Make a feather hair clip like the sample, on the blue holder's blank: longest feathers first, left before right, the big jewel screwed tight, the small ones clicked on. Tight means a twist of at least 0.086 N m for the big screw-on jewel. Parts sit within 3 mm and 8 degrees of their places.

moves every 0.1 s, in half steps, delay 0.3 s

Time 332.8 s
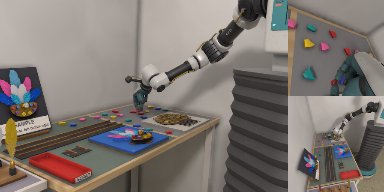C510 R496583603500600501457499590003t518534606i518558608m506544567r490542560l478541554e583502586

R513498402498460499500
R514498400498460499500
R516498401498462499500
R516498401500462500500
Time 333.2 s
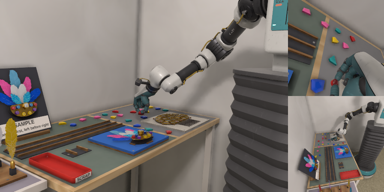C510 R499583583500600501433499574003t518534606i518558608m506544567r490542560l478541554e589504586

R515498403500462500500
R514500400500460500500
R514500400498460499500
R513498407498462499500
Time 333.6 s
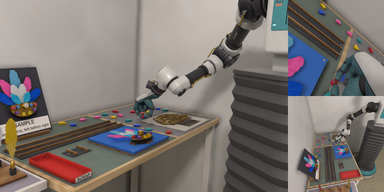C510 R502583563500600501415500553003t518534606i518558608m506544567r490542560l478541554e596514580

R511498417500468500500
R508502436500476500500
R505508453498486499500
R503506474500494500500
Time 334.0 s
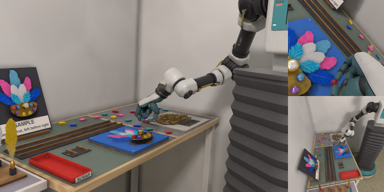C510 R505583543500600501404500528002t518534606i518558608m506544567r490542560l478541554e603526568

R501502489500498500500
hold
hold
hold
